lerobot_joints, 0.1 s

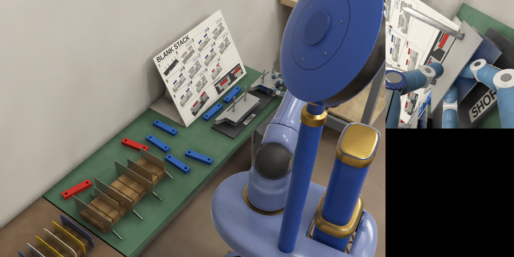R joints 85 66 -16 81 99 92 37, 258 -564 55, 98 -14 -14, -13 5 -99, 19, tips 0 -17 147, 17 8 146, -14 9 147. Torso joints 516. Base. Camera -226 1026 1379, 34 -63 -70, -88 -47 -1
{"j1.pos": 84.7, "j2.pos": 66.1, "j3.pos": -16.0, "j4.pos": 81.2, "j5.pos": 99.3, "j6.pos": 91.7, "j7.pos": 36.9, "grip.pos": 13, "thumb_x.pos": 0.0, "thumb_y.pos": -17.0, "thumb_z.pos": 146.8, "index_x.pos": 16.9, "index_y.pos": 8.4, "index_z.pos": 146.2, "middle_x.pos": -13.8, "middle_y.pos": 8.7, "middle_z.pos": 146.6, "t1.pos": 516.4, "forward.pos": 0.0, "left.pos": 0.0, "turn_left.pos": 0.0}

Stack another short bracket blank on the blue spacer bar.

{"j1.pos": 85.2, "j2.pos": 66.1, "j3.pos": -16.1, "j4.pos": 81.2, "j5.pos": 98.9, "j6.pos": 92.2, "j7.pos": 36.9, "grip.pos": 15, "thumb_x.pos": 0.0, "thumb_y.pos": -16.9, "thumb_z.pos": 146.9, "index_x.pos": 16.9, "index_y.pos": 11.4, "index_z.pos": 148.2, "middle_x.pos": -14.7, "middle_y.pos": 7.7, "middle_z.pos": 146.6, "t1.pos": 516.4, "forward.pos": 0.0, "left.pos": 0.1, "turn_left.pos": 0.0}
